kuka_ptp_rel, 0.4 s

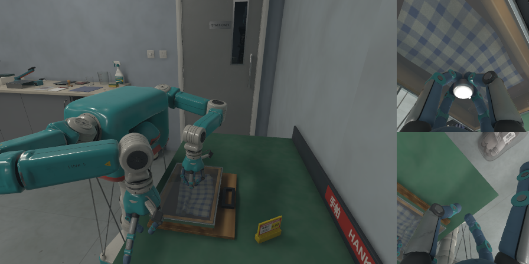R joints 61 95 -50 120 101 -89 -149, 372 -403 170, 1 0 -100, -98 -19 -1, 12, tips 0 -13 123, 96 0 109, 0 13 123, -94 0 110. L joints 86 14 -74 93 -95 88 109, 353 -57 66, -4 -2 -100, 97 25 -5, 15, tips 0 12 122, 11 0 122, 0 -16 123, -17 0 122. Torso joints 393. Base. Camera 641 -737 604, -33 86 -39, 93 36 0

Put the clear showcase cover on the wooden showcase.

R: PTP_REL {A1 0.01, A2 -0.04, A3 -0.01, A4 -0.05, A5 -0.01, A6 -0.02, A7 -0.02}
R: GRIP(12.6)
L: PTP_REL {A1 -0.17, A2 0.03, A3 0.17, A4 -0.35, A5 0.43, A6 0.01, A7 -0.47}
L: GRIP(20.6)
L: SET_thumb({thumb_x 1.0, thumb_y 22.0, thumb_z 11.4})
L: SET_index({index_x 32.0, index_y 2.0, index_z 21.5})
L: SET_middle({middle_x 2.0, middle_y -36.3, middle_z 25.2})
L: SET_ring({ring_x -35.3, ring_y 2.0, ring_z 24.2})
